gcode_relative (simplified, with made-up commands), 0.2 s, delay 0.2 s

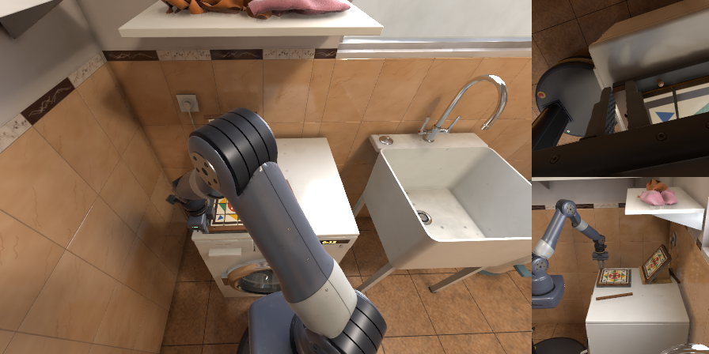R 408 312 33, 0 0 -100, 100 -8 0, 15. Base. Camera 19 146 711, 66 -7 -75, -11 -99 0

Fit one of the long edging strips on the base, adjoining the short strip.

G91 G1 X0.5 Y-0.1 Z0.5 A0.0 B0.0 C0.0 S10.6
